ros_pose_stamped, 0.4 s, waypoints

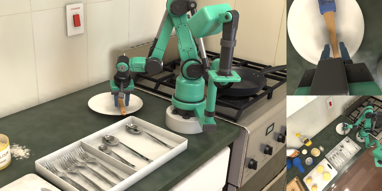R 219 -93 37, 0 -36 -93, -99 -10 4, 27. Camera 249 1118 591, -8 -91 -40, -100 7 3
pose: {position: {x: 0.2187, y: -0.0928, z: 0.0372}, orientation: {x: 0.733, y: -0.655, z: 0.125, w: 0.137}}
gripper: {position: 0.0266}

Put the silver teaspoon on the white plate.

pose: {position: {x: 0.2185, y: -0.0914, z: 0.0523}, orientation: {x: 0.733, y: -0.655, z: 0.126, w: 0.137}}
